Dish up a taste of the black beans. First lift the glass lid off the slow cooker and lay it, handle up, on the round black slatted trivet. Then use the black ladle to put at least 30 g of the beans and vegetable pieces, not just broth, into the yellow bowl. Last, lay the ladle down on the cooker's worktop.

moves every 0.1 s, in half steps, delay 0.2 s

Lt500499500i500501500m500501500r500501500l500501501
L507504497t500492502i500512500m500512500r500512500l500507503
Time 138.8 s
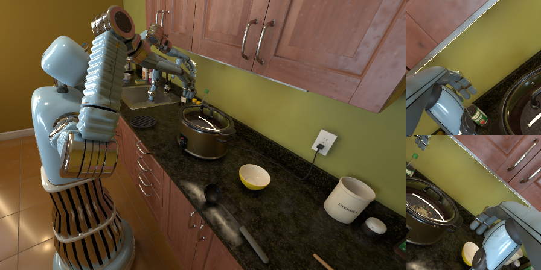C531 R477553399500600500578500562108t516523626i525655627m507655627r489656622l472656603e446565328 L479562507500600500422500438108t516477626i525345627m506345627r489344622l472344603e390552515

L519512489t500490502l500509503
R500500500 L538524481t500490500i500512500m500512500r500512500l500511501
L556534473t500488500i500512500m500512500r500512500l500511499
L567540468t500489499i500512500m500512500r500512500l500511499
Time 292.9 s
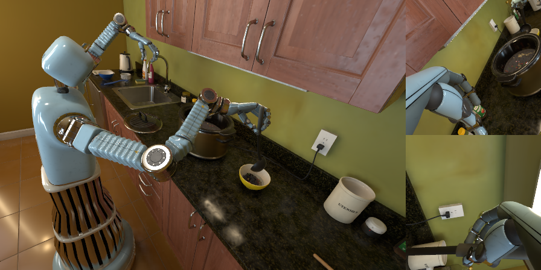C531 R567581412549571449586473544011t516574626i524605627m506598626r489596622l473599606e478592361 L417557558500600500401500511045t516442627i525380627m506379627r489379623l473376606e339564535

R544496441532520519500
R536506432534520513500
R528512424537522510500
R523520422538522507500
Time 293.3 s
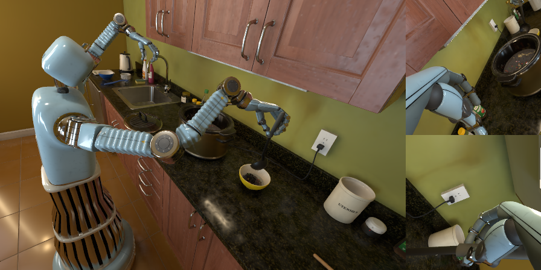C531 R577579403525589461595484525011t516574626i524605627m506598626r489596622l473599606e481586372 L417557558500600500401500511045t516442627i525380627m506379627r489379623l473376606e339564535

R517524425539522505500
R513530429540520507500
R509532431540520507500
R506536434538520507500
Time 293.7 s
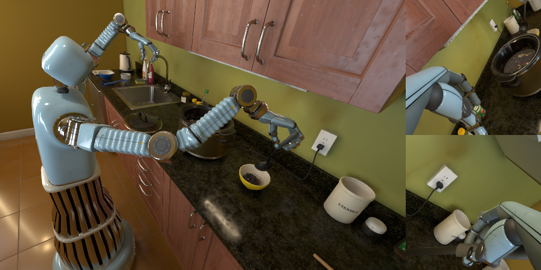C531 R581584388514598486599487505011t516574626i524605627m506598625r489596622l473599606e480585369 L417557557500600500401500511045t516442627i525380627m506379627r489379623l473376606e339564535

R504540439538520507500
R501544443538520507500
R498548446538522507500e487520464
R496550451538522507500
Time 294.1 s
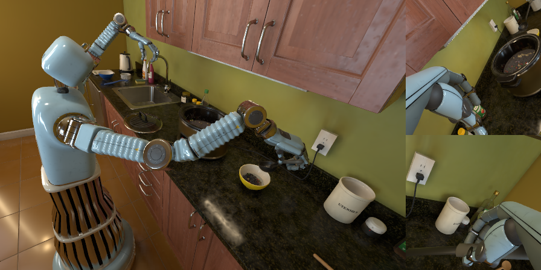C531 R583592375508599515599494487011t517574626i524605627m506598625r489596622l473599606e478588362 L417557557500600500401500511045t516442627i525380627m506379627r489379623l473376606e339564535

R496552456537520505500
R496560460537522505500
R497566462537526504500
R499572463530530500500
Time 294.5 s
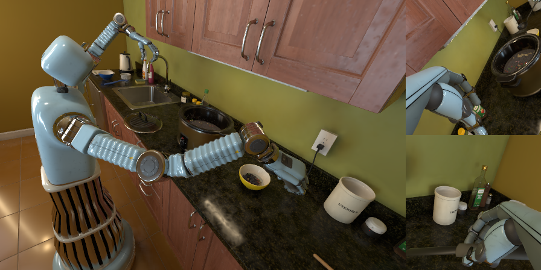C531 R582603365507590543596506472011t517574626i524605627m506598625r489596622l473599606e475594355 L416557557500600500401500511045t516442627i525380627m506379627r489379623l473376606e339563535

R503578466524532496500
R505578472517532495500
R508576479510530493500
R508570488507522495500
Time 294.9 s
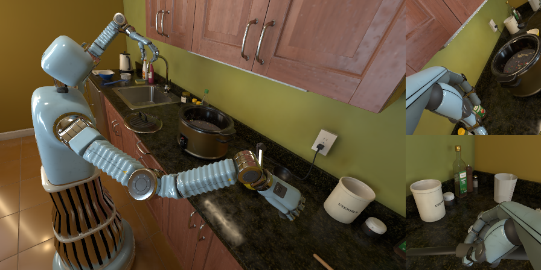C531 R583619358518577561587515454011t517574626i524605627m506598625r489596622l473599606e471607348 L417557557500600500401500511045t516442627i525380627m506379627r489379623l473376606e339563535

R506566493503512497500
R503560497501506497500
R499552498
R498540501
